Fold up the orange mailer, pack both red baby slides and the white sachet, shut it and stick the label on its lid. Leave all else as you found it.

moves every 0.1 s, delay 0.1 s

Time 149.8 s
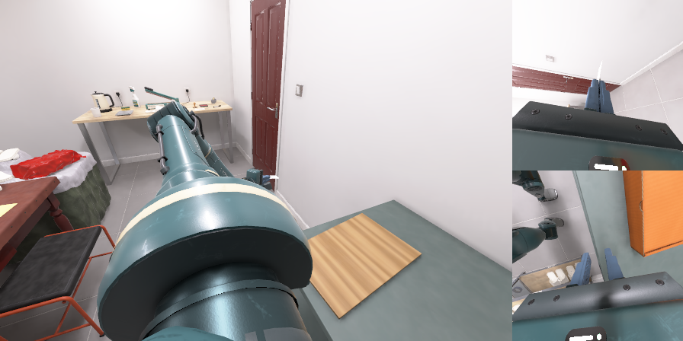C531 R579617215516598506592483535027e591553140 L513611420557526578494596473000e454532350 E574530

hold
hold
E496500
E479500
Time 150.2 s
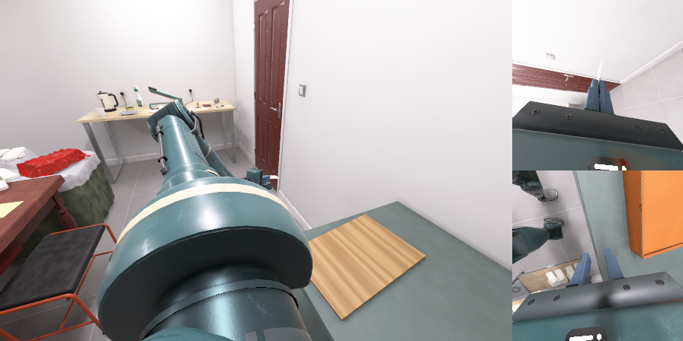C531 R579617215516598506592483535027e591553140 L513611420556526578494596473000e454532350 E574530

E451500
E417500
E387500
E365500
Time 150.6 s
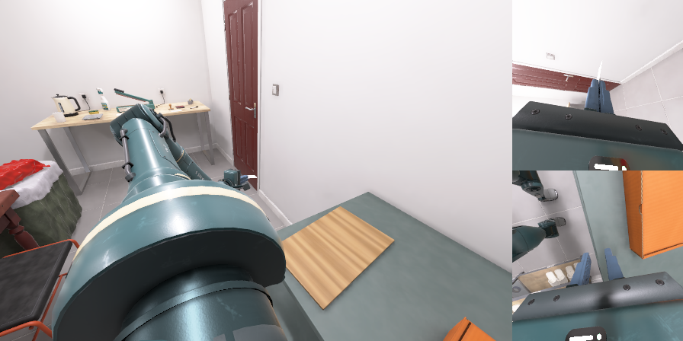C531 R580617229515598509585483550027e604553157 L480611420542526587498596472000e434532340 E564530

E352500
E351500
E360500
E379500
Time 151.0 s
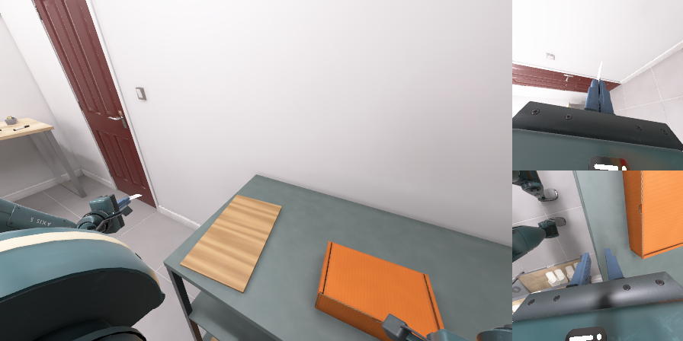C531 R563617274507598516541483590027e624553229 L371611373485526595515596476000e379532282 E529530

E408500
E442500
hold
hold
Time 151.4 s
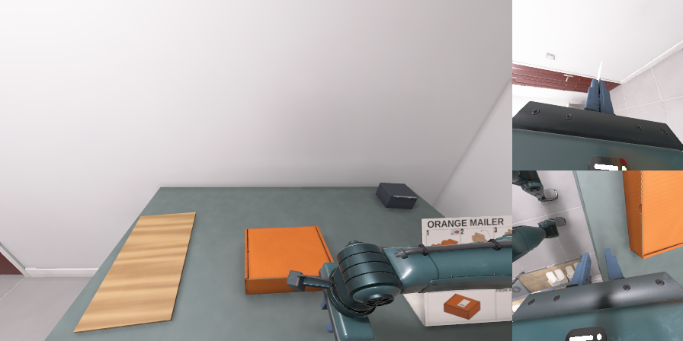C531 R535617297500598517498483598027e609553283 L319611303445526579524596485000e366532224 E503530

hold
hold
hold
hold
R501499509499500502500 L527500506500506500500
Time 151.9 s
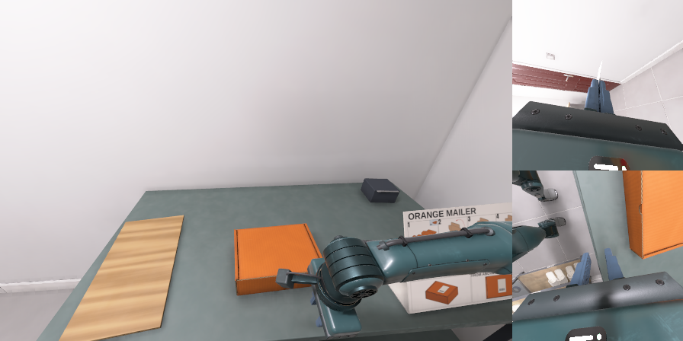C531 R532617299499598517494483598027e607553287 L316611296442526577524596486000e366532219 E501530

R503499518498499503500 L555499512500513500500
R504499522498499504500 L566498515500515500500
R503499521498499504500 L565498515500515500500
R503499521498499504500 L565499515500516500500
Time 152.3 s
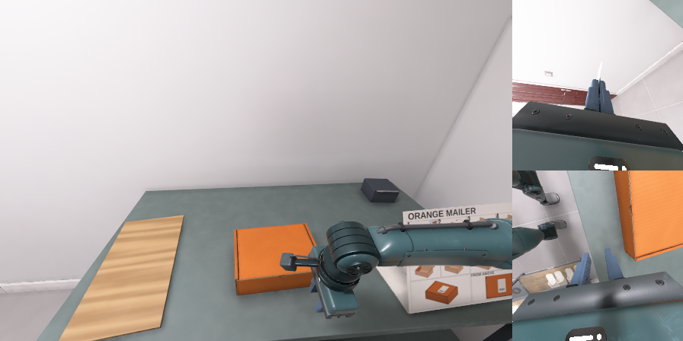C531 R533616306494599515494485599027e609552285 L339610301456526586522596482000e367530218 E501530

R503499522498499504500 L564499515500516500500
R503499522497499505500 L566498515500515500500
R503498521497500505500 L565498515500515500500
R503498521498500504500 L565499515500516500500
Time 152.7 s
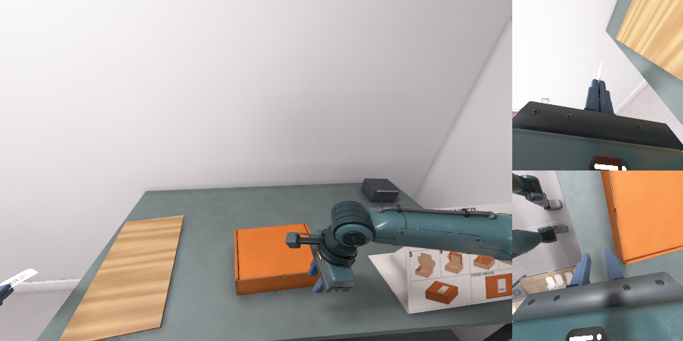C531 R535616316487599511493488599027e611552284 L367609307477526594517596477000e367530219 E501530

R503499521498499504500 L564499515500516500500
R503499521498499504500 L565499515500515500500
R504499521498499504500 L565499515500515500500
R503499521498499504500e497499503 L565499515500515500500
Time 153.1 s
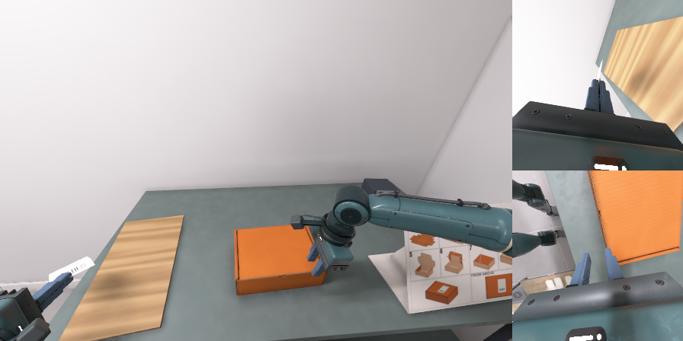C531 R537615325482598507493491599027e611553283 L396608313499526597511596474000e365535223 E501530

R503499522498499504500e496499504 L564499514500515500500
R503498522498499504500e496500504 L565499514500516500500
R503499521498499504500 L565499515500516500500
R503498521498500504500 L565499515500515500500
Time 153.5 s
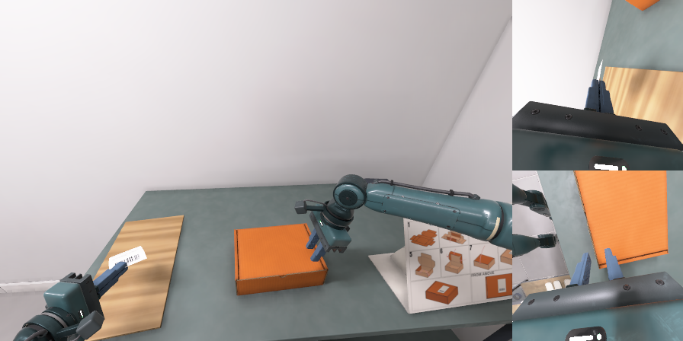C531 R538614334475597504491494599027e609552285 L424608319521526594505596472000e364545232 E501530

R503499521498500504500 L564498515500515500500
R503499522498499504500 L565498514500515500500e510530537
R503498522498499504500 L565499514500515500500
R503499522498499504500 L565499515500515501500
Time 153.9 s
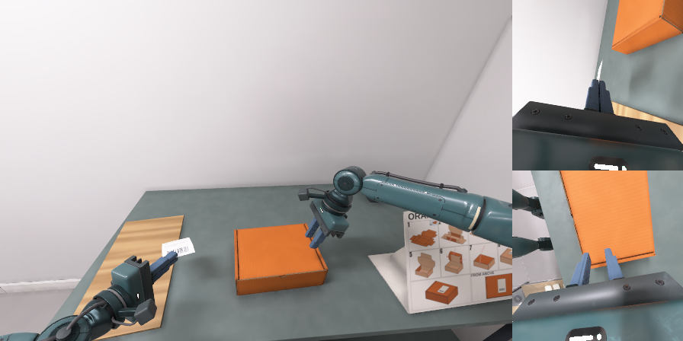C531 R540614344469595500491497600027e606554288 L453607325542525587499596473000e367560246 E501530

R504499521498499504500 L564499514499515501500
R503498521498499504500 L564499514499515500500e527518547
R503499520498500504500 L564500514500514500500e532515548
R502499513 L564505513500511500500e539517546
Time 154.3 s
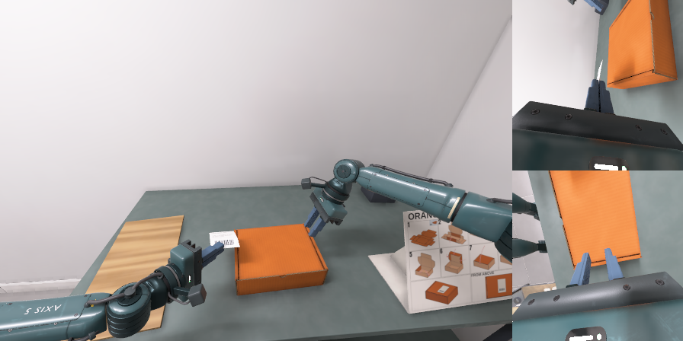C531 R541613353464593497489500599027e601555291 L481606331560526576492596473000e377570266 E501530

L563510512500507500500e545519543
L563515511500504500500
L558518509
L535512505
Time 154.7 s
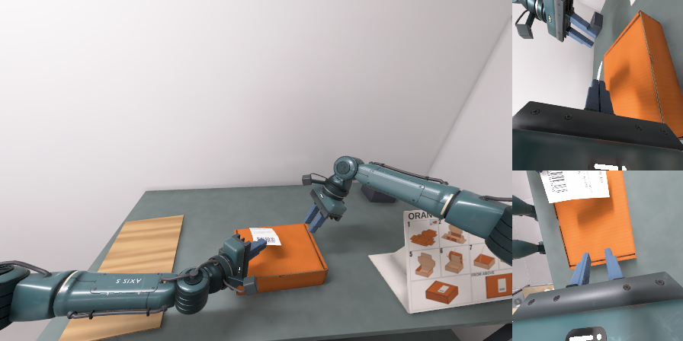C531 R542613355463593496490500599027e599556293 L509611336567525569490596474000e397579285 E501530

L510505502
hold
L498501500
hold
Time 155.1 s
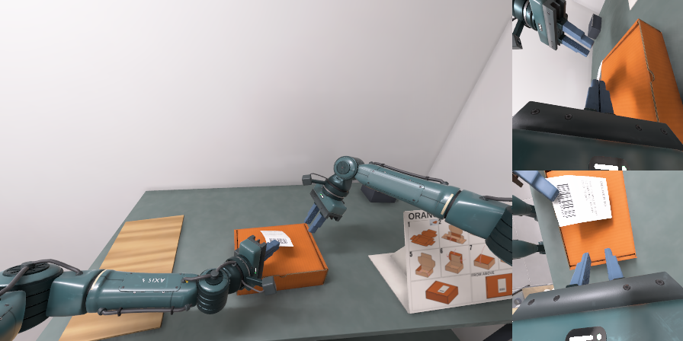C531 R542613355463593496490500599027e600556293 L515613337567526570490596474000e405583288 E501530

hold
R500500501
hold
hold
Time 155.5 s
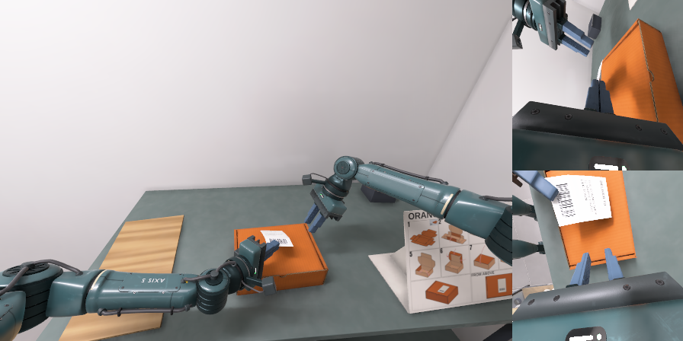C531 R542613355463593496490500599027e599556293 L515613337567526570490596474000e405583288 E501530

hold
R482504499 L502506499
R464507498e482501511 L505513499499501500500
R456509497 L505516498497501500500
R457509497 L503515497496500500500
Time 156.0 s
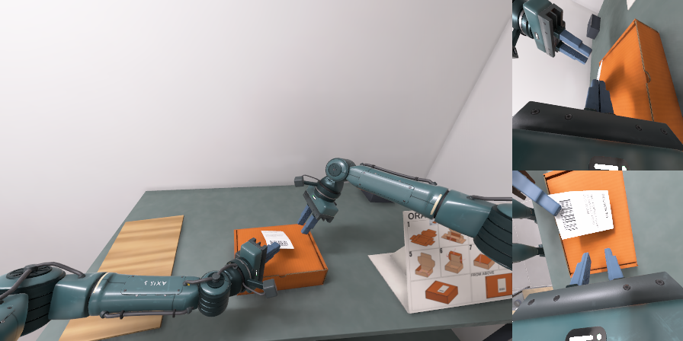C531 R534615355463593496490500599027e595556295 L516616337567526569490596474000e406584288 E501530

R460514496 L502516496495500500500
R466518498 L501516496494500500500
R478522499 L500516496494500499500
R490522500 L500514496494500499500e501501500
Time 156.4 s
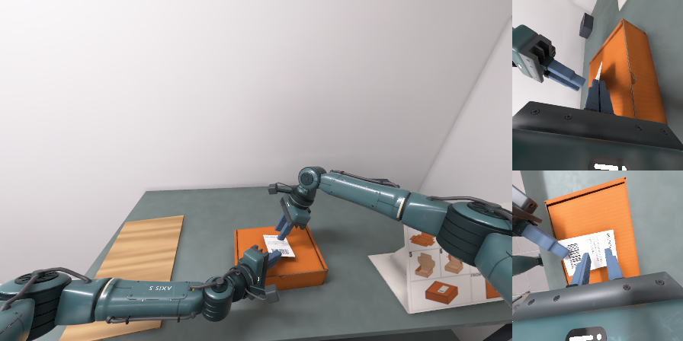C531 R517621354463593496490500599027e585560299 L517623335567531567490594467000e408587287 E501530

R497519499 L501509497496500500500
R500515500
R500513500e497502501
R500511500e497502501
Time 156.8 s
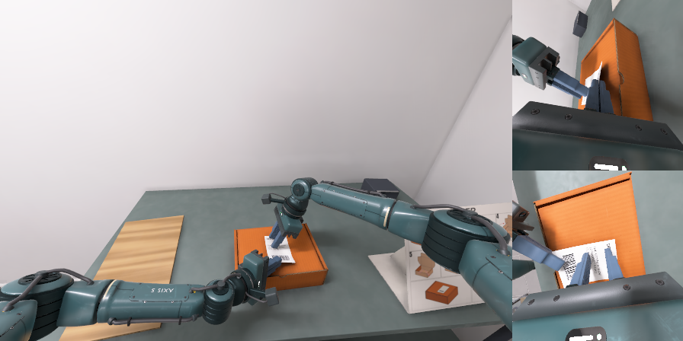C531 R514629354463593496490500599027e582564300 L517627334568534565491592461000e408587287 E501530

R500508500
hold
hold
L500498500501500500512
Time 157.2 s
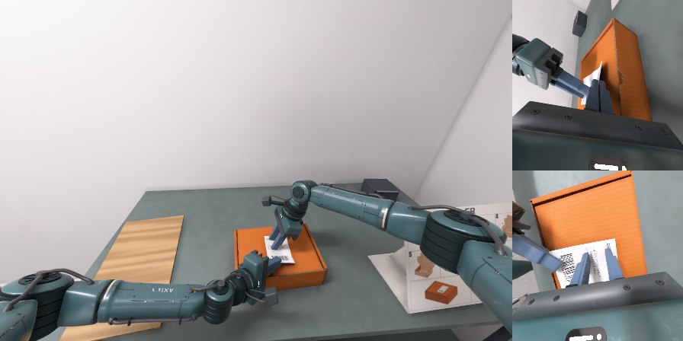C531 R514631354462593496490500599028e581564300 L517628334568535565491591461000e408587287 E501530

hold
L499499500500500500500
hold
L494498496
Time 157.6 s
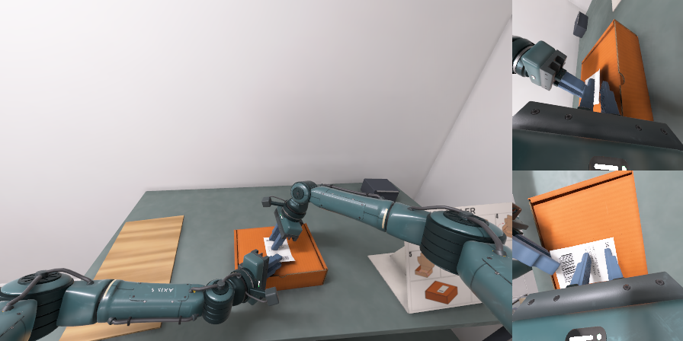C531 R514631354462593496490500599027e581565300 L517627334568534565491592461012e408587287 E501530

L486492487
L475485480
R500505500499500500503 L466479479499500502500
R500505500499500500503 L460476483498500505528
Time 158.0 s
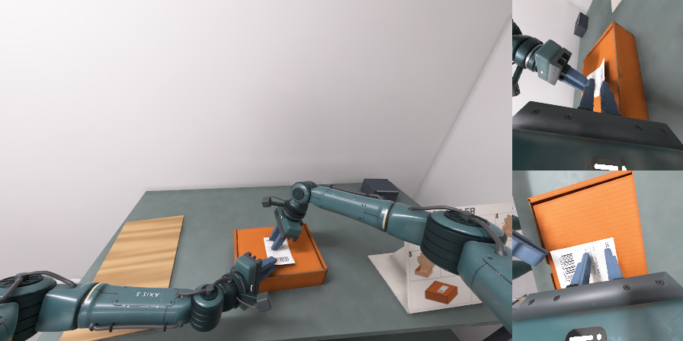C531 R514631354462593497490499599026e581565300 L511623329568534565491592461012e401585284 E501530

L456478488497501509500e463457491
R500501500500500499500 L453479491496501512500e465451489
R500493499 L452480492495500513500e467451483
R501488489 L463484493496500510500e476463483
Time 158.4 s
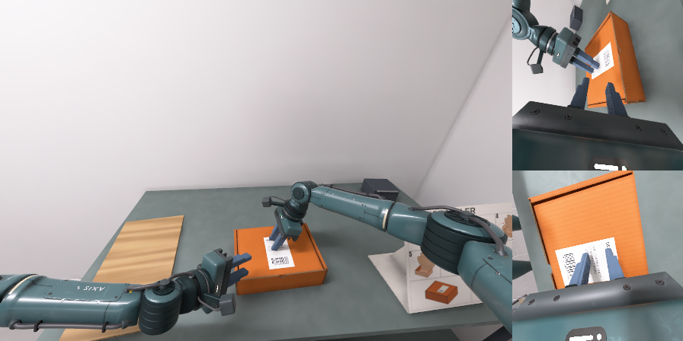C531 R514631354463593496490500599029e582564300 L492613322563545563479588458035e385568279 E501530

R503489471 L483492496e489482491
R505495469
R503498484
hold
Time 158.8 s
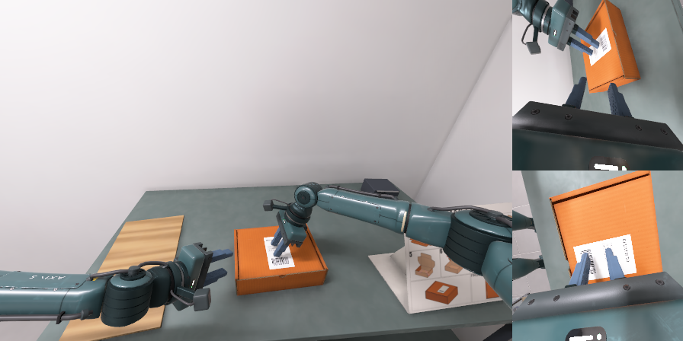C531 R515627345463593497490499599029e589562297 L483609320559552561471585455040e379558275 E501530

hold
hold
hold
hold
L500500501
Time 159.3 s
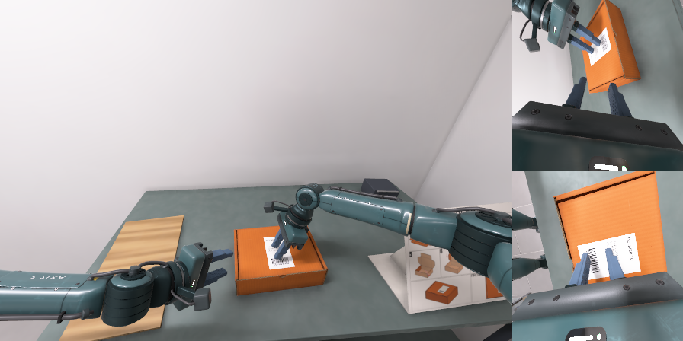C531 R515627344463593496490500599029e590562297 L483609320559552561471585455040e379558274 E501530

hold
hold
hold
R491505497
R483510495500499500500
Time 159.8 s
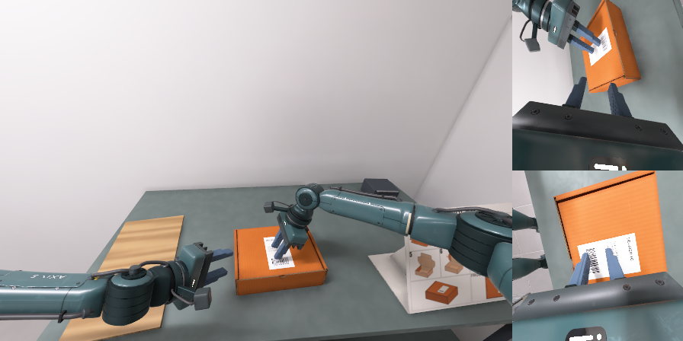C531 R515627344463593496490500599029e590562297 L483609321559552561471585455040e379558275 E501530

R487514496
R496513499
R500508501 L500500500
R501505501
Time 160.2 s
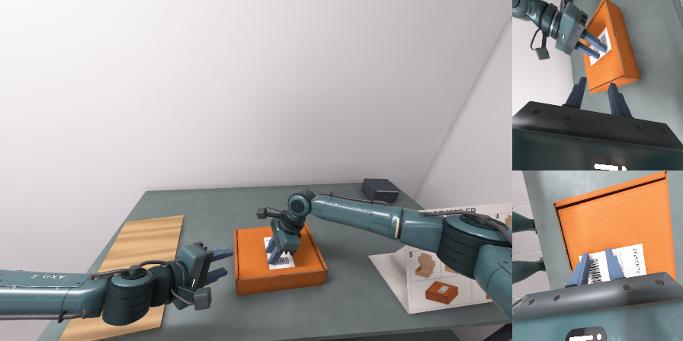C531 R510632342463593496489500599029e587565298 L483609321559552561471585455040e379558275 E501530

R501499500
R504493501
R520493503
R535498504e521496491
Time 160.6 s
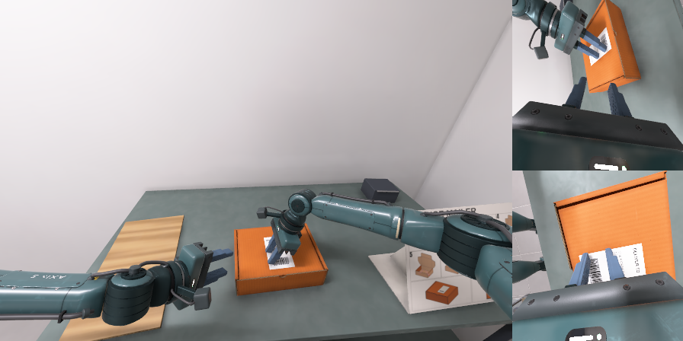C531 R511630342463593496489500599029e587564297 L483609321559552561471585455040e379558274 E501530

R527506503e515498493
R509511501
R500509500
R499505499
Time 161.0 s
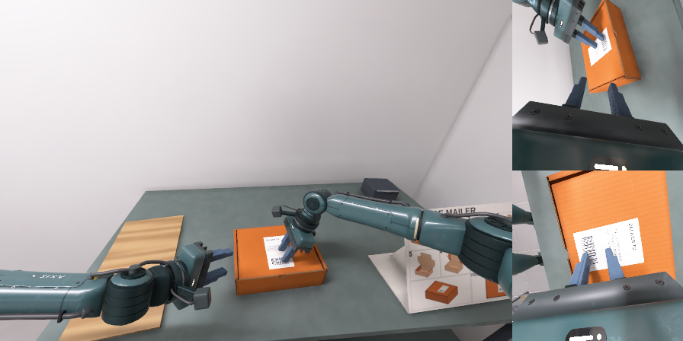C531 R521631344463593496489499599029e593563295 L483609321559552561471585455040e379558275 E501530

R500498500
R499492503
R496493521
R494499537
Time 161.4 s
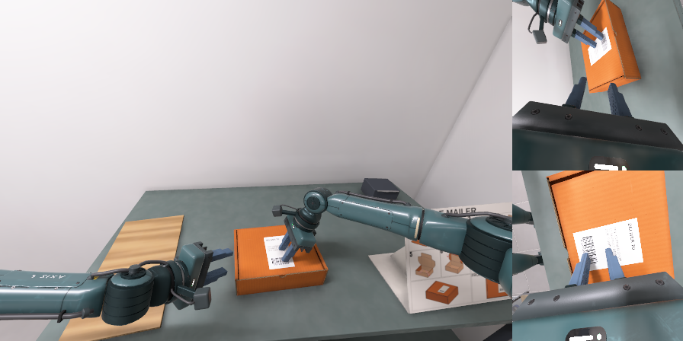C531 R521630344463593496489500599029e593563295 L483609321559552561471585455040e379558274 E501530

R496508528
R498511510
R500508501
R501506500
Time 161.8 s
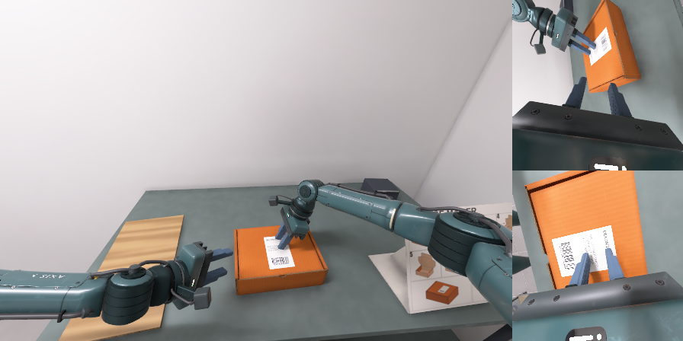C531 R520631355463593496489500599029e584565299 L483609321559552561471585455040e379558275 E501530

R501500500
R498493499
R481493497e490495505
R465499495e479497508
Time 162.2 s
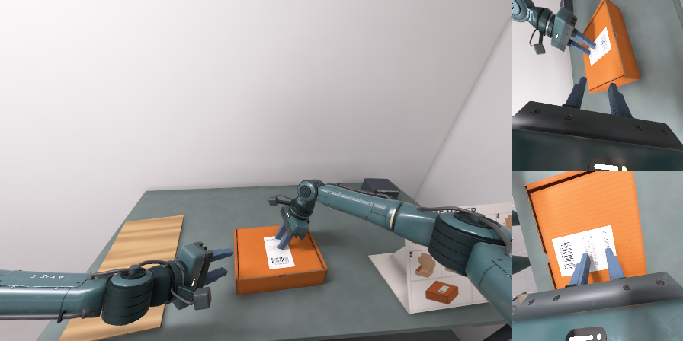C531 R519630354463593496489500599029e584564298 L483609321559552561471585455040e379558274 E501530

R472508496
R490512499
R500508500
hold
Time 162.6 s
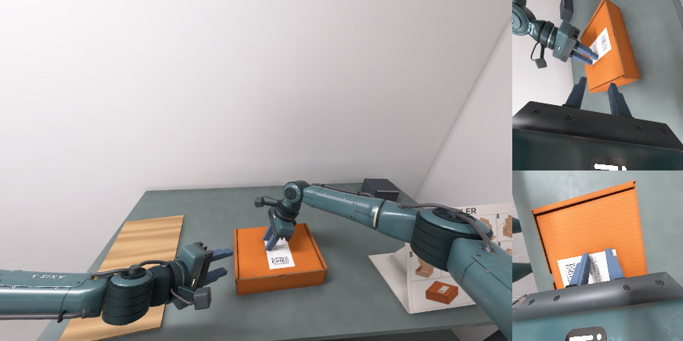C531 R509631354463593496489500599029e578564301 L483609321559552561471585455040e379558275 E501530

hold
R504484498 L494498498499500500530
R510463496499500499540 L489496495
R524457493500500500540 L487494494
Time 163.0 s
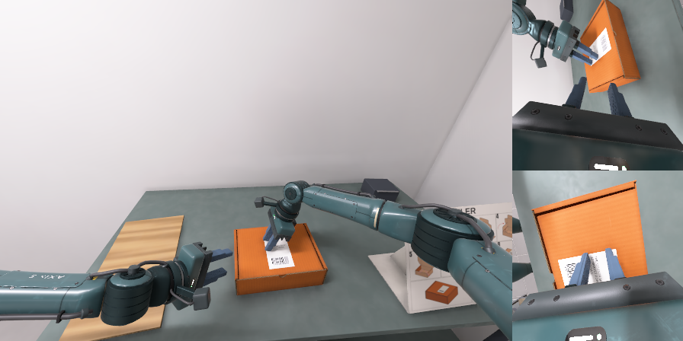C531 R509629353463593496489500599029e579563301 L482608320559553561471584455041e378558273 E501530

R539468486499500500535e540483486 L487494493
R548477484e545484480 L488494494
R551481483 L487494495
R551483482 L487494494
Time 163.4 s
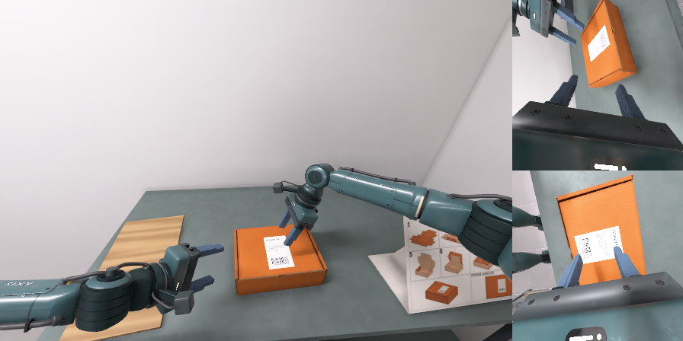C531 R524614348463593496489500599062e595555296 L476606318559553561471584455070e373555266 E501530

R550482482 L487494494
R550483483 L487495494
R547484484 L488495494
R529490490e517493482 L493497496
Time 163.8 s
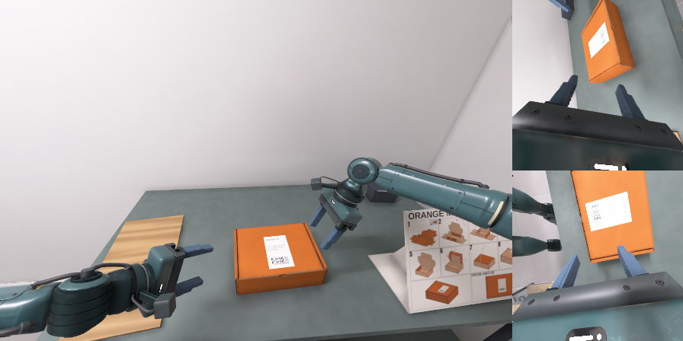C531 R546606340463593496489500599070e612552283 L470603315559553561471584455070e369552258 E501530

Re505496494
R500501501
hold
hold
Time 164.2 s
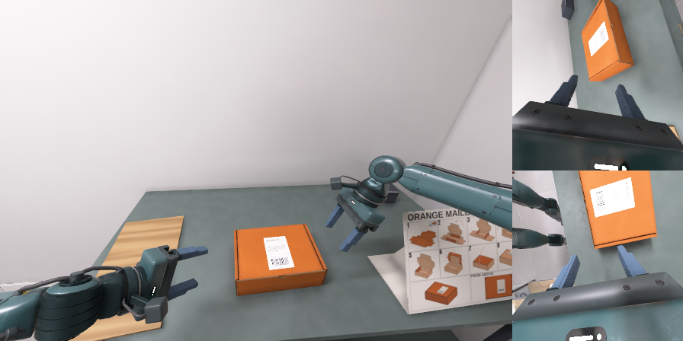C531 R554604338463593496489500599070e616551278 L468603314559553561471585455070e369551255 E501530

L500500500
hold
R500500500
hold
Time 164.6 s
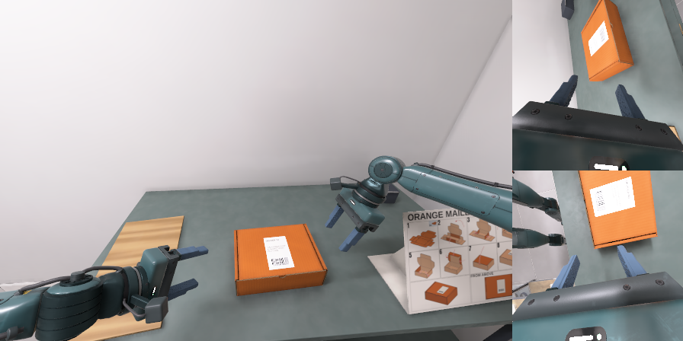C531 R554604338463593496489500599070e616551278 L468603314559553561471584455070e369551256 E501530

hold
hold
hold
hold
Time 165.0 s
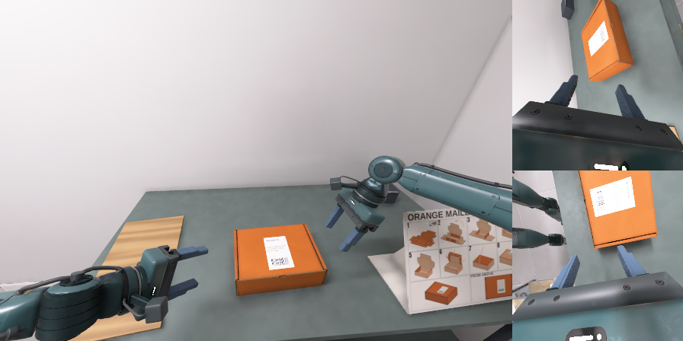C531 R554604338463593496489500599070e616551278 L468603314559553561471584455070e369551256 E501530

hold
hold
hold
hold
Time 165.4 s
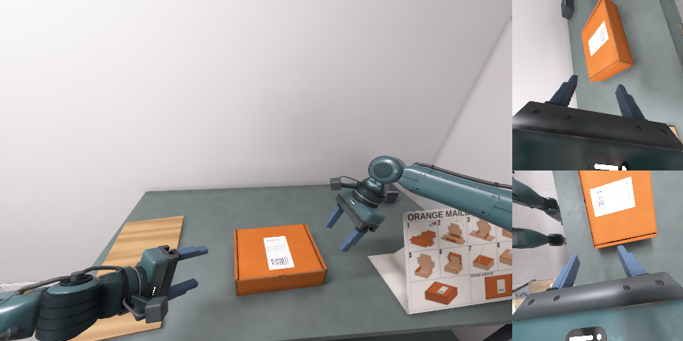C531 R554604338463593496489500599070e616551278 L468603314559553561471584455070e369551256 E501530

done
